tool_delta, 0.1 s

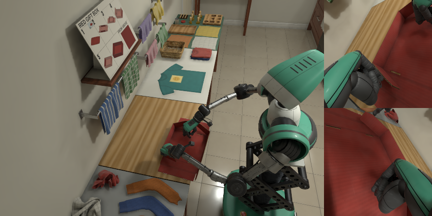R 110 1290 1080, -7 100 -3, -90 -7 -43, 0, tips 21 44 80, 19 38 120, 6 43 75, -10 40 66, -22 39 60. L -20 1227 886, -4 100 6, 50 7 -86, 0, tips 21 -44 80, 17 -48 124, 6 -43 75, -10 -40 66, -22 -39 60. Base. Camera 1303, -4 68 73, 100 6 0

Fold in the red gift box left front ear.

R499500503500500500500t500500500i498507503m500500500r500500500l500500500 L487521491500500500500t500500501i500500500m500501500r500500500l500501501 B500500500
